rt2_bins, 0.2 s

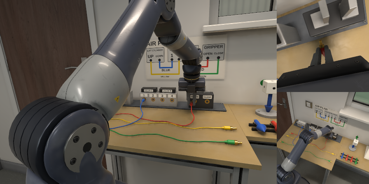R 667 -181 52, 24 0 -97, -1 -100 0, 13. Camera -122 -190 318, 91 31 -25, 31 -95 -6

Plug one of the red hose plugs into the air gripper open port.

0 128 128 128 128 128 128 255
